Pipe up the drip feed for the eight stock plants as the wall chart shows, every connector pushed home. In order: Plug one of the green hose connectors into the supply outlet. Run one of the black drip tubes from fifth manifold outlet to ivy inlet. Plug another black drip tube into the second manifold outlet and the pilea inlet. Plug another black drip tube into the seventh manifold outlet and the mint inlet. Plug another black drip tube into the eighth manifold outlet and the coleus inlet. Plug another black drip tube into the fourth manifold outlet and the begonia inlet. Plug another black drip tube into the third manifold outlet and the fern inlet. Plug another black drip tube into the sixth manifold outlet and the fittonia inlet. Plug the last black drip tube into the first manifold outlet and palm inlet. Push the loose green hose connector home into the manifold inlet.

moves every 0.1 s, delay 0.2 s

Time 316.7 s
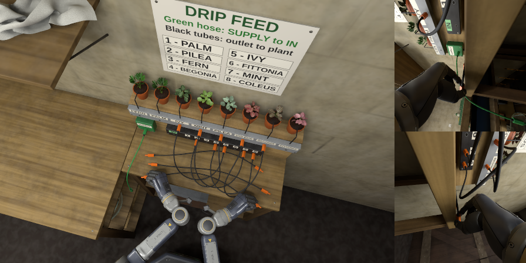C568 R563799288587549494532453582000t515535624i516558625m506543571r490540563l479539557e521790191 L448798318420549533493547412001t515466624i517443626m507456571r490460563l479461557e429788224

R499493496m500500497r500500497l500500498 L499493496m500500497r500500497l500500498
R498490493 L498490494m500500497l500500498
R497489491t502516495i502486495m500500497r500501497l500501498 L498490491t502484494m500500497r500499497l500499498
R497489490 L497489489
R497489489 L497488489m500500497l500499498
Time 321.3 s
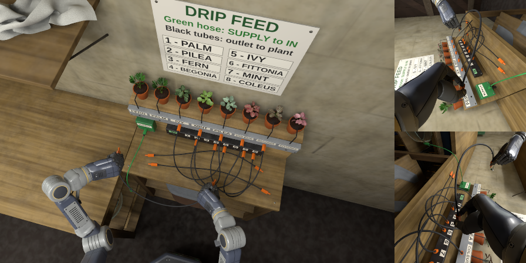C568 R515765302525557578405498532001t516536624i516558625m506545562r490543556l478542551e525787202 L428742326517557580402502519002t515466624i516443625m507455562r490457556l478458551e408772253

R495510527500492499500 L505505525500507501500
R495512531500496500500e498490518 L509508527501504501500
R495513533e496490519 L512511528
R495513533 L513512528500500500500
R496513532 L513511527
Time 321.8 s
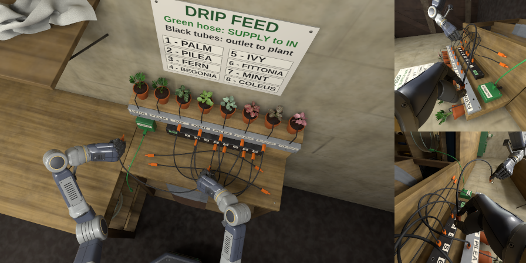C568 R511771319510558581401500512001t516536624i516558625m506545562r490543556l478542551e526781215 L430745342531557576408500538002t515466624i516443625m507455562r490457556l478458551e406761262

R496511528 L512509524
R496510525t501516494 L510508521
R497508521 L508507518
R498506516 L507506514
R499503508 L505502507
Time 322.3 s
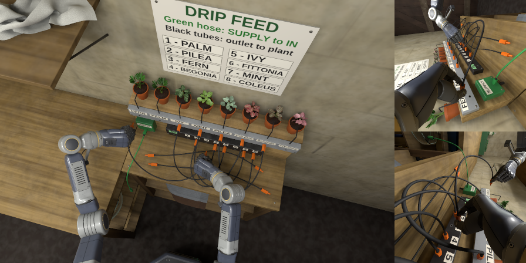C568 R509778335510558581401500513001t516536624i516558625m506545562r490543556l478542551e526776223 L436750355532558575408501538002t515466624i516443625m507455562r490457556l478458551e408756266

hold
hold
hold
hold
hold
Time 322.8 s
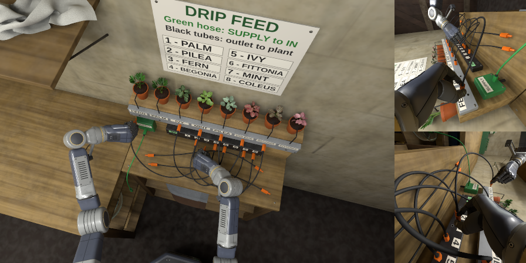C568 R508780340510558581401500513001t516536624i516558625m506545562r490543556l478542551e526774226 L437752359531557576408501538002t515466624i516443625m507455562r490457556l478458551e409754267

hold
R501500499
hold
R501499499
hold
hold
Lt503482493i503516494
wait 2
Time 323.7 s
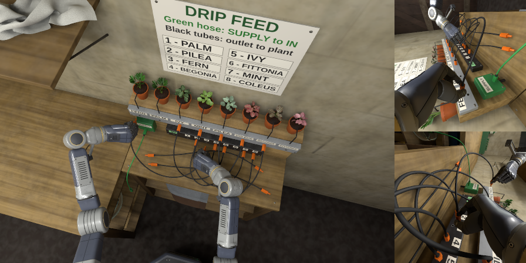C568 R508780340510558581401500513001t516536624i516558625m506545562r490543556l478542551e526773226 L437752359531557576407501538002t515466624i516443625m507455562r490457556l478458551e409754267

R501502501 L501502501
R501507505500499500500 L503507504
R502510507 L504511507500499500500
R503511508500499500500 L504511508
R502508507501499500500 L503508506
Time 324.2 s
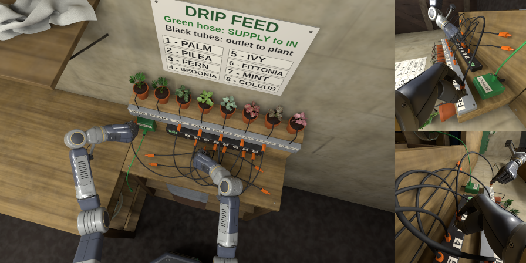C568 R508782341510558581401500512001t516536624i516558625m506545562r490543556l478542551e526772227 L438754361531557576407501538001t515465624i517443626m507455562r490457556l478458551e409754267

R502503505 L502503504
R501500502 L501500502
hold
hold
L501499498
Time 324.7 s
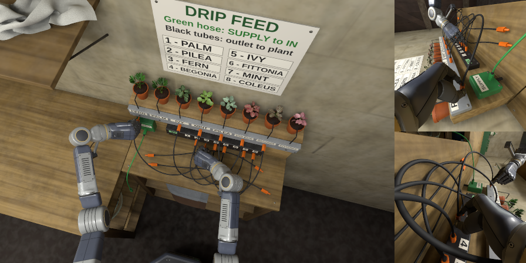C568 R509785345509557581401500511001t516536624i516558625m506545562r490543556l478542551e526771228 L439758364531557576407501537001t515465624i517443626m507455562r490457556l478458551e410753268

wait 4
R501499499 L501499499
R501499500 L501498500
R501499502 L501498501500501500500
R501499502 L502499502
R501499502 L502499502
R502500502 L501498502
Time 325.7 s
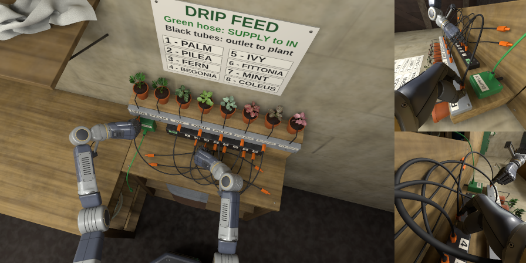C568 R509785346509557581401500511001t516536624i516558625m506545562r490543556l478542551e526770229 L439758365531558575407501538001t515465624i517443626m507455562r490457556l478458551e410751269

R502499502 L501497502t504483494
R503497501 L501497501
R503497502 L502497502
R503498503 L501498503
R503499503500500500500 L501498503
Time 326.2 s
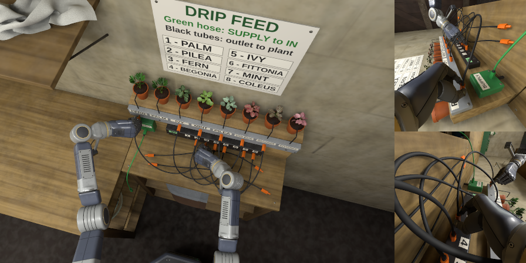C568 R510785347509557581401500511001t516536624i516558625m506545562r490543556l478542551e526769230 L439757367532558575408501538001t516465624i517443626m507455562r490457556l478458551e410750270

R503499503 L501499503
L501499503
R503499502
hold
hold
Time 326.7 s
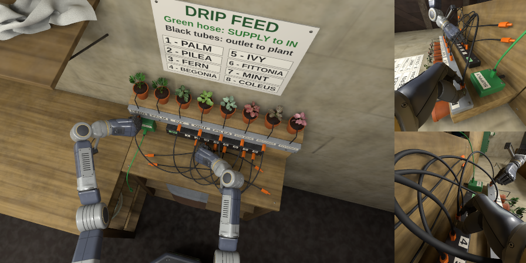C568 R510785348509558581401500510001t516536624i516558625m506545562r490543556l478542551e527768232 L440757368532558575408501538001t517465624i517443626m507455562r490457556l478458551e410748271

hold
hold
hold
R502498501t501520493i503479492m500500501 Lt502479492i503521491m500500501
R503497501t503532485i506468483m500499501r500500501l501499501 L500498501t504467484i506532482l500500501
R504497502t504537480i508463478 L500498503t505462479i508538477
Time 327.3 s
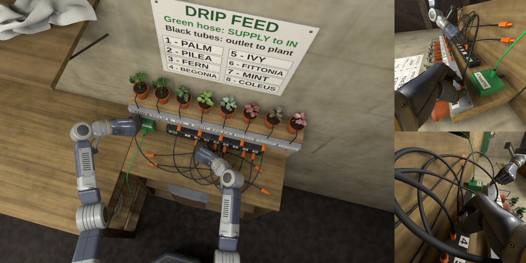C568 R510785348509558581401500510001t516536624i516558625m506545563r490543556l478542551e527768232 L440757368532558575408501538001t517465624i516443626m507455563r490457556l478458551e410748271

R504498504t505538479i509462477 L501498504t505461479
R505498505i508462477r500500499 L501498506l501500500
R506498506m500501499l500501499 L501499507m500500499
R506499507 L501499508t504463479
R506499508 L501499509
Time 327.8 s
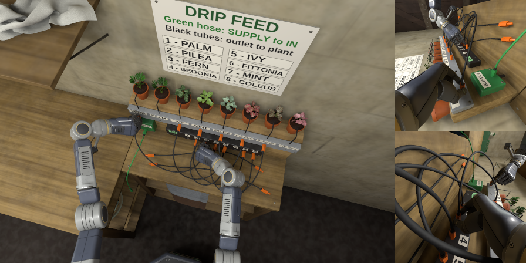C568 R511784349508558581400500510000t517538623i516559625m506545563r490543556l478541551e527766233 L440757369532558575408501539000t517463623i516442626m507455563r490457556l478458551e410745272

R506499509 L502499509
R507499509 L502499509t503465481i509540476
R506499508
Rt503536480
hold
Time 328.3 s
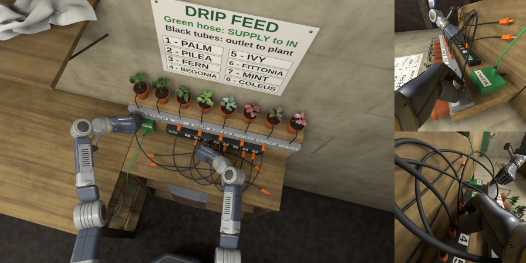C568 R511784350508558581400500510000t517538623i516559625m506545562r490543556l478542551e527765234 L440757370532558575408501539000t518462623i516441626m507455562r490457556l478458551e410743273

Lt501466481
hold
R504499505 L502499505
R502499502 L501499502
R501499500 L501499500
R500499497 L500499497t501466481i509541474
R500499496 L500499496
